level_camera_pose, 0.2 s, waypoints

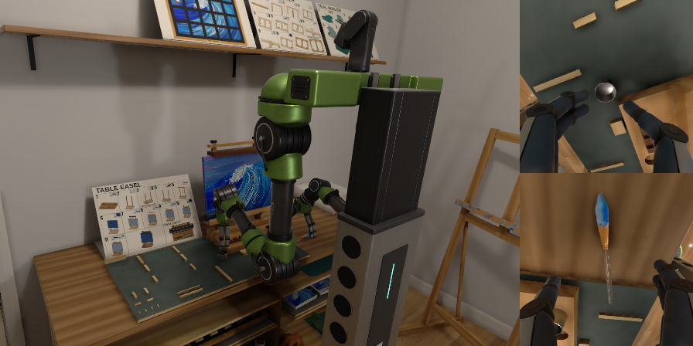R 222 711 1463, -6 100 -7, 78 0 -62, 126, tips 0 -75 146, 12 74 147, -12 74 147. L -108 679 1253, 0 100 0, -20 0 98, 46, tips 0 32 145, 12 -31 146, -12 -31 146. Base. Camera 773, 2 29 96, 100 -6 0
R555678616494600493578500438126t500500500i500500500m500500500 L473670563500600500480500598046t500500500i500500500m500500500 B500500500

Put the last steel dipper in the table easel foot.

L473677563500600500481500598046t500499500m500501500 B499500500
